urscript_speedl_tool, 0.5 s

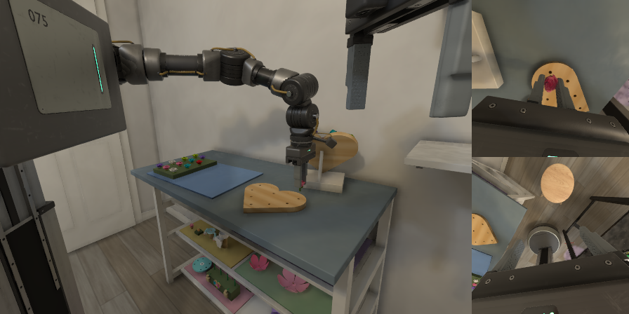R 153 9 226, 0 100 0, 4 0 -100, 110. L 193 268 659, 0 100 0, -67 0 -75, 23. Camera 345, -1 26 97, 100 5 0

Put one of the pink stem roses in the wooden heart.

speedl(in_tool([0.000, 0.000, 0.000, 0.00, 0.00, 0.00]), a=5) # right
rq_move(0) # right
speedl(in_tool([-0.002, 0.001, 0.062, 0.00, 0.00, 0.00]), a=5) # left
rq_move(204) # left
